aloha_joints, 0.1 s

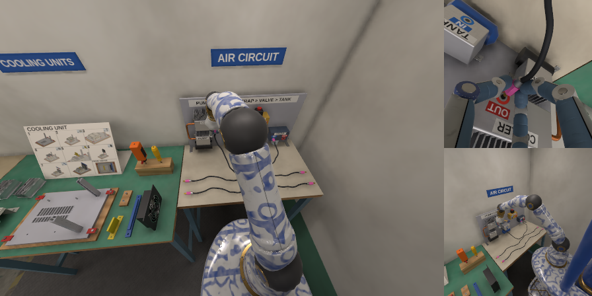R joints -26 31 -18 85 8 44 -88, 647 129 211, 37 2 -93, -9 100 -1, 8, tips 0 -17 146, 7 7 143, -5 8 143. Torso joints 560. Base. Camera 20 144 736, 69 -6 -72, -9 -100 0
[-0.462, 0.537, -0.316, 1.476, 0.146, 0.776, -1.527, 0.06, 0.000, -0.017, 0.146, 0.007, 0.007, 0.143, -0.005, 0.008, 0.143, 0.560, 0.000, 0.000, 0.000]

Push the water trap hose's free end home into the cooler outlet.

[-0.410, 0.549, -0.279, 1.454, 0.198, 0.771, -1.569, 0.04, 0.000, 0.007, 0.134, -0.010, -0.006, 0.129, 0.013, -0.007, 0.128, 0.560, 0.000, 0.000, 0.000]
